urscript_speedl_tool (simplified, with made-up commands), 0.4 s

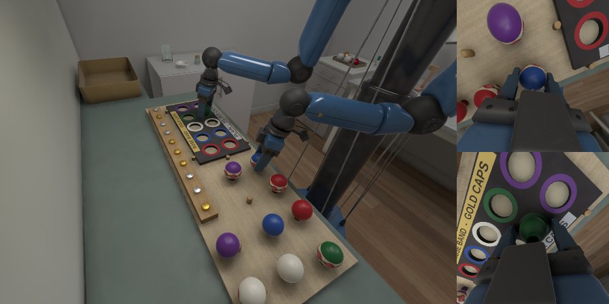R -72 468 797, -13 99 4, 29 0 96, 75. L 131 460 485, -24 97 3, 12 0 99, 53. Base. Camera 511, 4 66 75, 100 -7 0

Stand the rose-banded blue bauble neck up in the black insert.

right: speedl(in_tool([0.009, -0.001, -0.069, 0.07, -0.04, 0.03]), a=5)
right: rq_move(51)
left: speedl(in_tool([0.016, 0.002, -0.056, -0.03, 0.03, -0.01]), a=5)
left: rq_move(127)
set_base([0.000, 0.000, 0.000])
